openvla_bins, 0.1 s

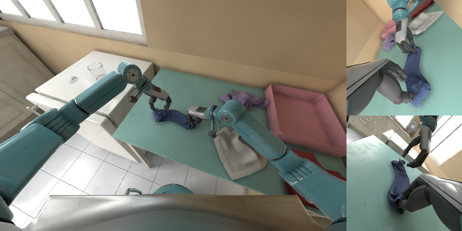R 92 32 584, -9 51 86, -73 -62 29, 0, tips 15 36 125, 22 50 125, 4 50 126. L -67 -37 576, -9 60 80, -97 13 -21, 42, tips 15 -19 124, 21 -76 125, 4 -76 125. Base. Head 0 55. Camera 1334, 0 -57 -82

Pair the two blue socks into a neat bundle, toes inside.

128 128 128 128 128 128 0 128 128 128 128 128 128 128 128 128 121 128 125 131 138 121 131 128 128 128 128 128 128 128 128 128 128 128 128 128 128
